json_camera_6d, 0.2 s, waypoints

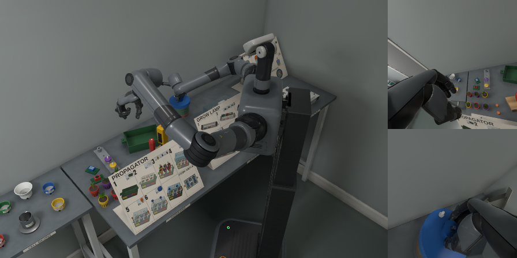R -89 -194 2174, -1 76 65, 33 -61 72, 34, tips 15 21 123, 26 72 125, 6 72 124, -14 43 56. L -253 -57 1415, 1 77 64, 98 12 -17, 33, tips 17 -22 124, 26 -72 125, 6 -71 124, -13 -40 67. Base. Camera 1366, -1 -77 -64
{"right": {"position": [-0.089, -0.194, 2.174], "rotation": [-0.945, -0.223, 0.240, 0.327, -0.611, 0.721], "gripper": 0.034, "thumb": [0.015, 0.021, 0.123], "index": [0.026, 0.072, 0.125], "middle": [0.006, 0.072, 0.124], "ring": [-0.014, 0.043, 0.056]}, "left": {"position": [-0.253, -0.057, 1.415], "rotation": [0.208, -0.629, 0.749, 0.978, 0.123, -0.169], "gripper": 0.033, "thumb": [0.017, -0.022, 0.124], "index": [0.026, -0.072, 0.125], "middle": [0.006, -0.071, 0.124], "ring": [-0.013, -0.040, 0.067]}, "base": [0.000, 0.000, 0.000]}

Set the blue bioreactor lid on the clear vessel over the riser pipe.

{"right": {"position": [-0.085, -0.185, 2.180], "rotation": [-0.925, -0.246, 0.289, 0.379, -0.600, 0.704], "gripper": 0.020, "thumb": [0.020, 0.055, 0.111], "index": [0.025, 0.053, 0.120], "middle": [0.006, 0.056, 0.119], "ring": [-0.013, 0.043, 0.056]}, "left": {"position": [-0.253, -0.059, 1.417], "rotation": [0.208, -0.628, 0.750, 0.978, 0.122, -0.169], "gripper": 0.033, "thumb": [0.017, -0.022, 0.124], "index": [0.025, -0.071, 0.125], "middle": [0.006, -0.071, 0.124], "ring": [-0.013, -0.040, 0.066]}, "base": [0.000, 0.000, 0.000]}
